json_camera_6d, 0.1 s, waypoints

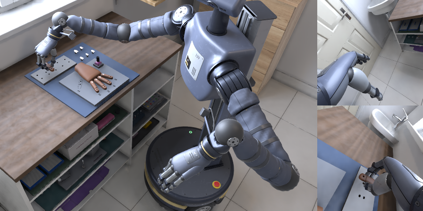R -515 -186 1435, -11 71 70, -64 49 -60, 16, tips 15 30 124, 24 61 125, 6 62 125, -10 40 60, -21 40 54. L 62 211 912, -8 68 73, 95 -17 27, 96, tips 15 12 123, 21 -106 124, 4 -106 125, -13 -107 122, -28 -104 102. Base. Camera 1032, 8 -68 -73
{"right": {"position": [-0.515, -0.186, 1.435], "rotation": [0.764, 0.508, -0.397, -0.635, 0.489, -0.597], "gripper": 0.016, "thumb": [0.015, 0.030, 0.124], "index": [0.024, 0.061, 0.125], "middle": [0.006, 0.062, 0.125], "ring": [-0.010, 0.040, 0.060], "little": [-0.021, 0.040, 0.054]}, "left": {"position": [0.062, 0.211, 0.912], "rotation": [-0.310, -0.710, 0.632, 0.947, -0.172, 0.272], "gripper": 0.096, "thumb": [0.015, 0.012, 0.123], "index": [0.021, -0.106, 0.124], "middle": [0.004, -0.106, 0.125], "ring": [-0.013, -0.107, 0.122], "little": [-0.028, -0.104, 0.102]}, "base": [0.000, 0.000, 0.000]}

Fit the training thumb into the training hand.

{"right": {"position": [-0.464, -0.183, 1.410], "rotation": [0.554, 0.629, -0.545, -0.825, 0.328, -0.460], "gripper": 0.002, "thumb": [0.016, 0.039, 0.122], "index": [0.023, 0.057, 0.124], "middle": [0.006, 0.059, 0.124], "ring": [-0.010, 0.041, 0.057], "little": [-0.021, 0.041, 0.052]}, "left": {"position": [0.063, 0.211, 0.912], "rotation": [-0.310, -0.710, 0.632, 0.947, -0.172, 0.272], "gripper": 0.096, "thumb": [0.015, 0.012, 0.123], "index": [0.021, -0.106, 0.124], "middle": [0.004, -0.106, 0.125], "ring": [-0.013, -0.107, 0.122], "little": [-0.028, -0.104, 0.102]}, "base": [0.000, 0.000, 0.000]}
